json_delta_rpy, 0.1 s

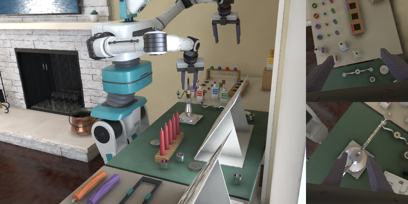R 340 102 976, -20 38 -90, 89 46 0, 46. L 463 397 1167, 2 39 -92, 100 -6 0, 111. Base. Camera 857 -1291 1426, -44 83 -34, 89 45 -5

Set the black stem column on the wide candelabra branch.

{"right": {"position": {"x": 3.3, "y": -13.3, "z": 9.8}, "rotation": {"roll": -0.5, "pitch": -0.3, "yaw": -0.3}}, "left": {"position": {"x": 4.5, "y": -2.3, "z": -10.2}, "rotation": {"roll": -0.2, "pitch": 0.0, "yaw": -4.1}, "grip": 0.64}}
